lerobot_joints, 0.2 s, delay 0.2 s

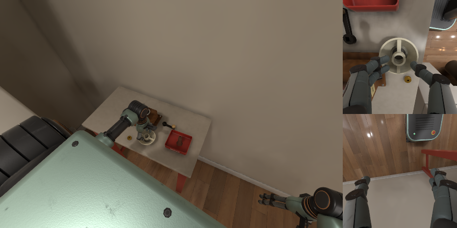R joints -9 21 116 22 -106 -81, 365 -312 169, 0 0 -100, 0 100 0, 126, tips 0 -75 146, 12 74 147, -12 74 147. L joints -7 27 96 26 -89 7, 383 381 88, 0 0 -100, -100 -8 0, 44, tips 0 31 146, 12 -30 146, -12 -30 147. Torso joints 916. Base. Head 32 54. Camera 115 39 848, 50 31 -81, 52 -85 0
{"right_j1.pos": -8.5, "right_j2.pos": 20.9, "right_j3.pos": 116.0, "right_j4.pos": 21.6, "right_j5.pos": -105.8, "right_j6.pos": -80.6, "right_grip.pos": 100, "right_thumb_x.pos": 0.0, "right_thumb_y.pos": -74.9, "right_thumb_z.pos": 145.6, "right_index_x.pos": 11.5, "right_index_y.pos": 73.6, "right_index_z.pos": 146.7, "right_middle_x.pos": -11.5, "right_middle_y.pos": 73.6, "right_middle_z.pos": 146.7, "left_j1.pos": -6.7, "left_j2.pos": 26.7, "left_j3.pos": 96.0, "left_j4.pos": 26.5, "left_j5.pos": -88.8, "left_j6.pos": 7.5, "left_grip.pos": 35, "left_thumb_x.pos": 0.0, "left_thumb_y.pos": 31.3, "left_thumb_z.pos": 145.7, "left_index_x.pos": 11.5, "left_index_y.pos": -29.9, "left_index_z.pos": 146.4, "left_middle_x.pos": -11.5, "left_middle_y.pos": -30.1, "left_middle_z.pos": 146.5, "t1.pos": 915.8, "forward.pos": 0.0, "left.pos": 0.0, "turn_left.pos": 0.0, "pan.pos": 31.5, "tilt.pos": 53.8}

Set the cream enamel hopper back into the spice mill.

{"right_j1.pos": -8.5, "right_j2.pos": 20.9, "right_j3.pos": 116.0, "right_j4.pos": 21.6, "right_j5.pos": -105.8, "right_j6.pos": -80.6, "right_grip.pos": 100, "right_thumb_x.pos": 0.0, "right_thumb_y.pos": -74.9, "right_thumb_z.pos": 145.6, "right_index_x.pos": 11.5, "right_index_y.pos": 73.6, "right_index_z.pos": 146.8, "right_middle_x.pos": -11.5, "right_middle_y.pos": 73.6, "right_middle_z.pos": 146.8, "left_j1.pos": -6.5, "left_j2.pos": 26.1, "left_j3.pos": 94.8, "left_j4.pos": 25.9, "left_j5.pos": -88.0, "left_j6.pos": 7.4, "left_grip.pos": 30, "left_thumb_x.pos": 0.0, "left_thumb_y.pos": 25.3, "left_thumb_z.pos": 144.7, "left_index_x.pos": 11.5, "left_index_y.pos": -25.9, "left_index_z.pos": 146.4, "left_middle_x.pos": -11.5, "left_middle_y.pos": -26.1, "left_middle_z.pos": 146.5, "t1.pos": 915.8, "forward.pos": 0.1, "left.pos": 0.0, "turn_left.pos": 0.0, "pan.pos": 31.4, "tilt.pos": 53.9}
